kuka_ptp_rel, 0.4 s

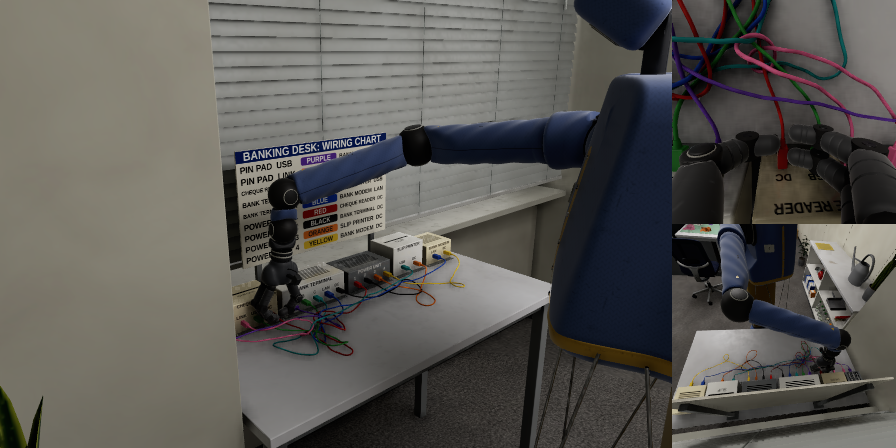R joints 84 21 -100 77 -70 -5 80, 894 -52 32, 9 7 -99, 40 91 10, 8, tips 0 -16 159, 15 15 160, -15 15 160. Torso joints 745. Camera 118 1081 721, 44 -85 -29, -89 -45 -2

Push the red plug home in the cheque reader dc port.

GRIP(0.0)
SET_thumb({thumb_x 0.0, thumb_y 4.2, thumb_z 0.2})
SET_index({index_x 0.0, index_y -5.2, index_z 0.0})
SET_middle({middle_x 0.0, middle_y 2.6, middle_z 0.6})
